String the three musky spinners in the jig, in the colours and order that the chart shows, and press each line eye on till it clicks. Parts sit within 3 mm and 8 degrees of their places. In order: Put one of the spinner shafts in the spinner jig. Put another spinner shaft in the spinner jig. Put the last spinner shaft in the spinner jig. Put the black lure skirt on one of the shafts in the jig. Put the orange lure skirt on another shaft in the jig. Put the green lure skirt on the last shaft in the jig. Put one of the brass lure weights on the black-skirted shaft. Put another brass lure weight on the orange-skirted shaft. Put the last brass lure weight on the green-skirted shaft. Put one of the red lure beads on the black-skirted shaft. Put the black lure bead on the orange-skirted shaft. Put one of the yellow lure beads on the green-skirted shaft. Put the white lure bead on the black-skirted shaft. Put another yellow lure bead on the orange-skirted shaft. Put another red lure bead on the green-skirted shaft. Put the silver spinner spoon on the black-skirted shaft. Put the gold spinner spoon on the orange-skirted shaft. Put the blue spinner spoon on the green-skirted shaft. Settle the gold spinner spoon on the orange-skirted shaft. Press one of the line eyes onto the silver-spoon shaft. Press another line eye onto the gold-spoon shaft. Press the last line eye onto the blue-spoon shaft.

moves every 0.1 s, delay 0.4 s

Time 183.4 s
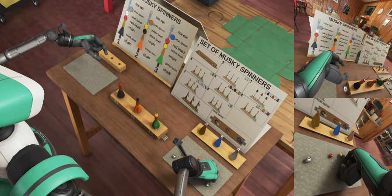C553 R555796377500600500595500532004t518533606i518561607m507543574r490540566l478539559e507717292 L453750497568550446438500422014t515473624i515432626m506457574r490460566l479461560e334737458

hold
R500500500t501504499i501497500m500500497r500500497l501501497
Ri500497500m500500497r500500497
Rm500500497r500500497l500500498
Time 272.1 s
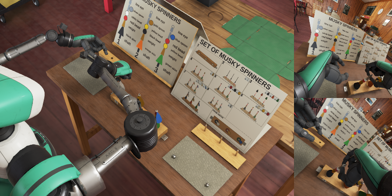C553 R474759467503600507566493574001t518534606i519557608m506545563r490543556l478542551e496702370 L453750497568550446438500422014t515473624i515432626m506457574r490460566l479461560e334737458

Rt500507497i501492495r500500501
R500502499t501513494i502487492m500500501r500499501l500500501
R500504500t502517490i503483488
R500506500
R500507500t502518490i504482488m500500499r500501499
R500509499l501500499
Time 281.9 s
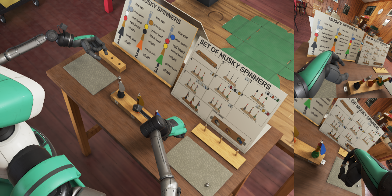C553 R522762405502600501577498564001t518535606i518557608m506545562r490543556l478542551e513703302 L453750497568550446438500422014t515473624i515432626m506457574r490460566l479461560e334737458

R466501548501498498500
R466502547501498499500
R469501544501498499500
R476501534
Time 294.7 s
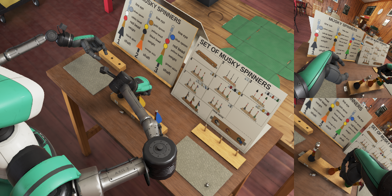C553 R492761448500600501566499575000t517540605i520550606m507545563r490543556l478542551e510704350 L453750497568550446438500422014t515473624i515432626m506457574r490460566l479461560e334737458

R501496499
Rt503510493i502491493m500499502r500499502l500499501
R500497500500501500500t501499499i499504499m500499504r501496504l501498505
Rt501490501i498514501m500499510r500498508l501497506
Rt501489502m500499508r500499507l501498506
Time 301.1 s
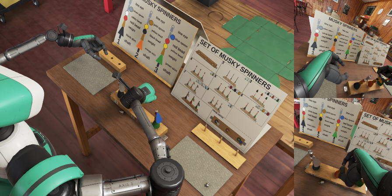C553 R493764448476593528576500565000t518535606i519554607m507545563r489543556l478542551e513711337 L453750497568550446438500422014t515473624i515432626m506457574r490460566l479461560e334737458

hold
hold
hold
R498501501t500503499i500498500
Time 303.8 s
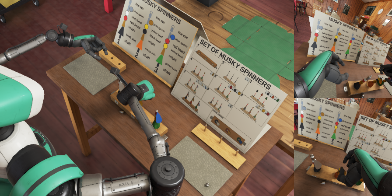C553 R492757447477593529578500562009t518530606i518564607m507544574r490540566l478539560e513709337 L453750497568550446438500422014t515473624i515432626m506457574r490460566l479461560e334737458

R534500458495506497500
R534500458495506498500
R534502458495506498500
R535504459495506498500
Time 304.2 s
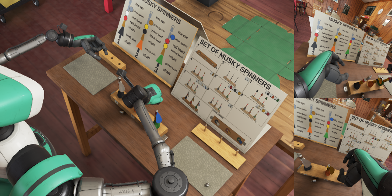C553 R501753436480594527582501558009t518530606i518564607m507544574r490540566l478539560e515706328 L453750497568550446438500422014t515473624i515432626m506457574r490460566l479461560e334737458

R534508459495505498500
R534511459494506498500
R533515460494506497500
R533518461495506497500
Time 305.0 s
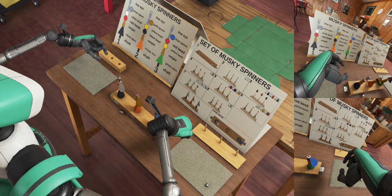C553 R529759401490598516590502543009t518530606i518564607m507544574r490540566l478539560e512705299 L453750497568550446438500422014t515473624i515432626m506457574r490460566l479461560e334737458

R530525463495507497500
R530527464494507497500
R528529467495506497500
R525529470496505497500
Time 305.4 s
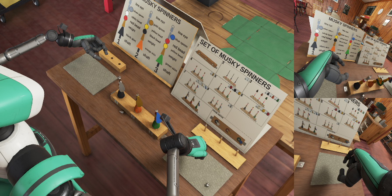C553 R542768385494599510594502535009t518530606i518564607m507544574r490540566l478539560e508706289 L453750497568550446438500422014t515473624i515432626m506457574r490460566l479461560e334737458

R519524477497504498500
R512516485
R506507493499501499500
hold
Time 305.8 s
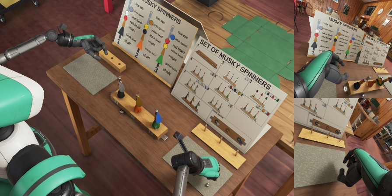C553 R553780371499600503596501527009t518530606i518564607m507544574r490540566l478539560e505707285 L453750497568550446438500422014t515473624i515432626m506457574r490460566l479461560e334737458

hold
R499500501
R499501501
R500506500
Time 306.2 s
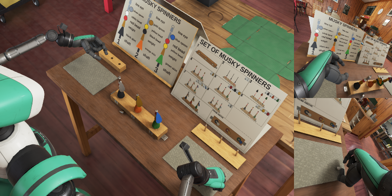C553 R558786365500600500597500524009t518530606i518564607m507544574r490540566l478539560e504708284 L453750497568550446438500422014t515473624i515432626m506457574r490460566l479461560e334737458

R500512500e503500505
R500518500
R500519500
R500517499
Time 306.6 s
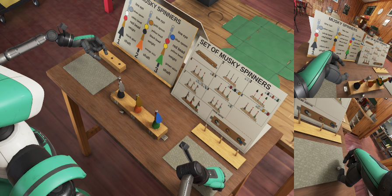C553 R558786365500600500597500524009t518530606i518564607m507544574r490540566l478539560e505708284 L453750497568550446438500422014t515473624i515432626m506457574r490460566l479461560e334737458

R500511500
hold
hold
hold
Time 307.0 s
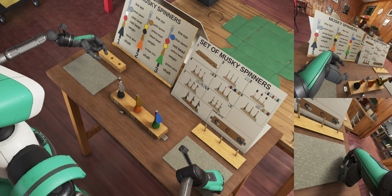C553 R558793365500600500597500524009t518530606i518564607m507544574r490540566l478539560e506709286 L453750497568550446438500422014t515473624i515432626m506457574r490460566l479461560e334737458

Rt500505500i500495500
hold
hold
Ri501495500
R500500500t500501500
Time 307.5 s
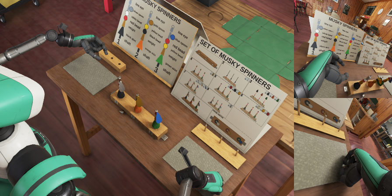C553 R558795365500600500597500524009t518530606i518564607m507544574r490540566l478539560e506710287 L453750497568550446438500422014t515473624i515432626m506457574r490460566l479461560e334737458

Rt500498500i500499500
Rt500501498i500499498m500500499r500500499l501500499
Rt501504497i501497497m500500497r500500497l501500497
Ri501496497
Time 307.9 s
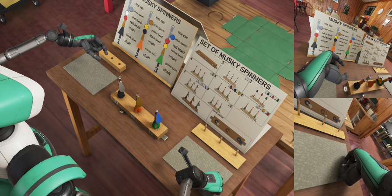C553 R558795365500600500597500524002t518534607i518559608m507544574r490540566l478539560e506710287 L453750497568550446438500422014t515473624i515432626m506457574r490460566l479461560e334737458

Rt501505498i501495498m500500497r500500497
Rm500500497r500500497l501500498
Rm500500497l501501498
Rt500505498i500495498m500500497r500500497l501501498
R500496500m500500497r500501497l500500498
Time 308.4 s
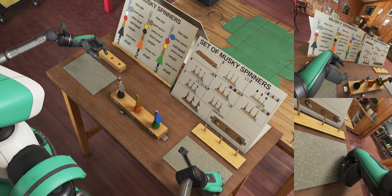C553 R558795365500600500597500524001t518535605i519558606m507544572r490540563l479539557e506710287 L453750497568550446438500422014t515473624i515432626m506457574r490460566l479461560e334737458

R500490500i501494498m500500497l500500498
R499480500
R499470500t500506498m500500497r500501498l500501498
R494465506500499500500
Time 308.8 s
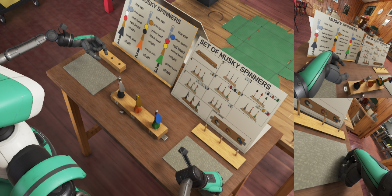C553 R558795365500600500597500524001t518535605i519557607m507544568r490540560l479540555e506710287 L453750497568550446438500422014t515473624i515432626m506457574r490460566l479461560e334737458

R487467516500497500500
R478471527500495500500m500501499r500501499l500501499
R472472535500493499500
R468474539500492499500
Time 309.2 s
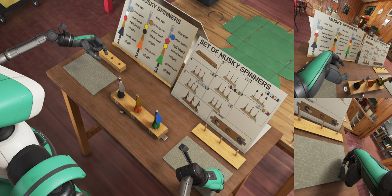C553 R558788365500600500597500524001t518535605i519557608m507544565r490541558l479540553e505708285 L453750497568550446438500422014t515473624i515432626m506457574r490460566l479461560e334737458

R466474541500492499500e511495522
R466474541500492500500
R467473541500492500500
R466474541500491500500
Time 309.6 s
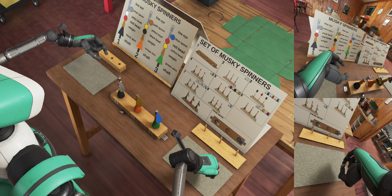C553 R550775375501600500596499530001t518535606i519557608m507545563r490542556l478542551e506707286 L453750497568550446438500422014t515473624i515432626m506457574r490460566l479461560e334737458

R466475542500491499500
R465478542500491499500
R464482543500492499500
R463488544500492499500
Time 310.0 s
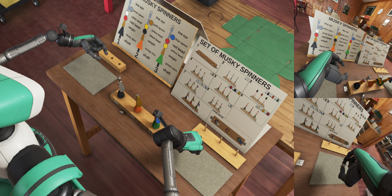C553 R537765392502600501592498540001t518535606i519557608m507545563r490542556l478542551e511705296 L453750497568550446438500422014t515473624i515432626m506457574r490460566l479461560e334737458

R463493545501492499500
R463497545501492499500
R463500545500492499500e495498549
R463502545500492499500e492497548
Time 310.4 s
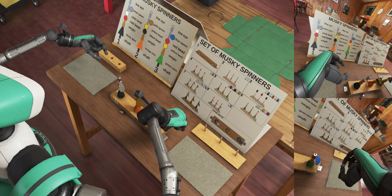C553 R523756409504600501586496551001t518535606i519557608m507545563r490542556l478542551e515703311 L453750497568550446438500422014t515473624i515432626m506457574r490460566l479461560e334737458

R463502544501492499500
R468502537501493499500
R477501527501495500500
R487500516501497500500
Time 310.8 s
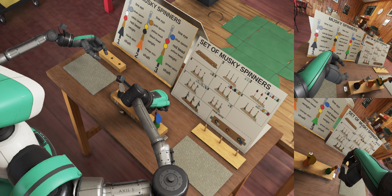C553 R508754428505600501579495561001t518535606i519557608m507545563r490542556l478542551e515703331 L453750497568550446438500422014t515473624i515432626m506457574r490460566l479461560e334737458

hold
hold
hold
hold
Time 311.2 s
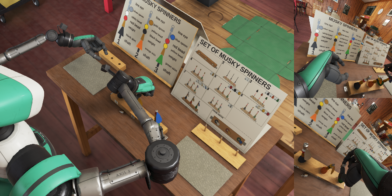C553 R496755444506600502573494568001t518535606i519557608m507545563r490542556l478542551e510703347 L453750497568550446438500422014t515473624i515432626m506457574r490460566l479461560e334737458

R499500500t501505498i501494496r499501499
R498501501
R497501502
R496501503
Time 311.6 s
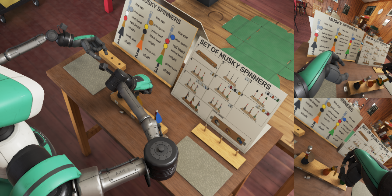C553 R494755445506600503572494569001t518535606i519557608m507545563r490542556l478542551e510703349 L453750497568550446438500422014t515473624i515432626m506457574r490460566l479461560e334737458

R495502503
R496503502
R498504501
R500505500
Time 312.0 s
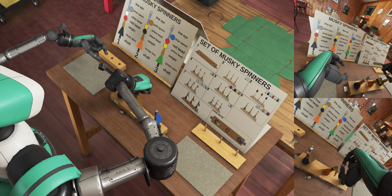C553 R494755446506600503572494569001t518535606i519557607m507545563r489543556l478542551e510703349 L453750497568550446438500422014t515473624i515432626m506457574r490460566l479461560e334737458

R500506500
R500506500
R500505500
hold
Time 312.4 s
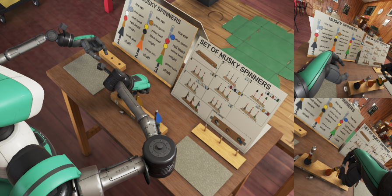C553 R492757447506600503572494569001t518535606i519557607m507545563r489543556l478542551e509704351 L453750497568550446438500422014t515473624i515432626m506457574r490460566l479461560e334737458

hold
hold
hold
R500500500t501507498i502492496r500500501
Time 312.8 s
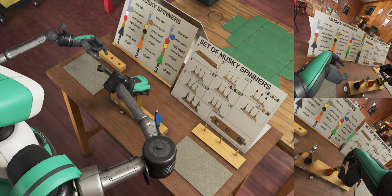C553 R492759447506600503572494569001t518535606i519557607m507545563r489543556l478542551e509705351 L453750497568550446438500422014t515473624i515432626m506457574r490460566l479461560e334737458

R500502500t502513494i503487492m500500501l501500501
R499505500t502517491i504484489
R499506500
R500507499t502518490i504483488r500500499l500500499
R500509499499500500500m500500499
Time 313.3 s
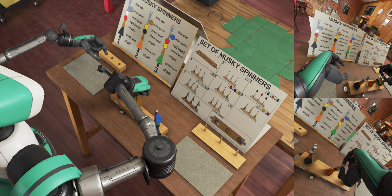C553 R492759447506600503572494569001t518535606i519557608m507545563r490543556l478542551e509705351 L453750497568550446438500422014t515473624i515432626m506457574r490460566l479461560e334737458

R500511499
R500512499
hold
Ri504483490r500501500
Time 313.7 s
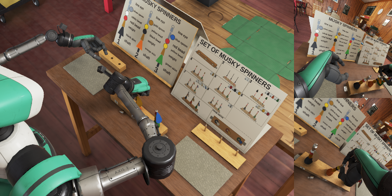C553 R492760447506600504572493569001t519535606i519557607m507545564r490543556l478542551e509705351 L453750497568550446438500422014t515473624i515432626m506457574r490460566l479461560e334737458

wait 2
R501509499
R501506499
R500503499
R500500500t501517491
R500499500t501508496i502491496
Rt500500499i500500499
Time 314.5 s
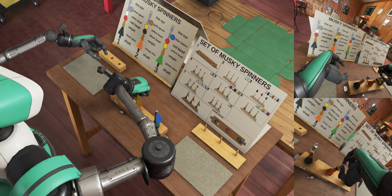C553 R492761447506600504572493569001t519535605i519557607m507545563r490543556l478542551e509706351 L453750497568550446438500422014t515473624i515432626m506457574r490460566l479461560e334737458

Rt500499499i500501499
Rt500498499i499502499
Rt500497501i500502500
Rt500496500i500503500
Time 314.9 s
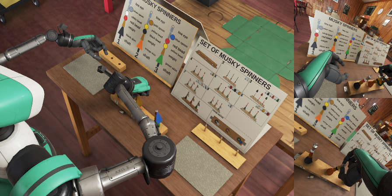C553 R492760447506600502572494569001t518535606i518557608m507545563r490543556l478542551e509705351 L453750497568550446438500422014t515473624i515432626m506457574r490460566l479461560e334737458

Rt500496501i500504500
Rt499498500i499504500m500499505r500500503l500499501
Rm500498507r500497506l501498505
Rm500498508r500498504l500498504
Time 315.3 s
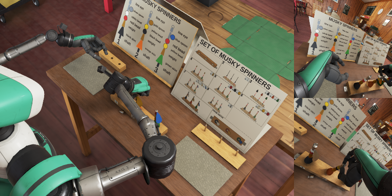C553 R492760447506600502572494569004t519533605i518559607m507545563r490543556l478542551e509705351 L453750497568550446438500422014t515473624i515432626m506457574r490460566l479461560e334737458

Rm499500506r500498506l501499506
Rm499501504r500499505
Rm500501503l501499504
Rl500500502
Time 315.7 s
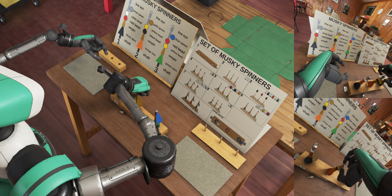C553 R492760447506600502572494569009t518530606i518564607m507544567r490542558l478541552e509705351 L453750497568550446438500422014t515473624i515432626m506457574r490460566l479461560e334737458

Rr500500501l500500501 Lt500501500
R500495500 L499500499502501500500t500503500i500498500
R500487500 L499500497504502501500
R501476499 L497501493508504501500
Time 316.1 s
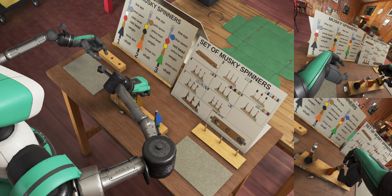C553 R492760447506600502572494569009t518530606i518564607m506544573r490540565l479539559e509705351 L453750497568550446438500422014t515473624i515432626m506457574r490460566l479461560e334737458

R501469497 L496502490512507502500
R504471494501500501500 L495502488515508502500
R506482490503500503500 L494502487516509502500
R512492483506501506500 L494503486517509502500
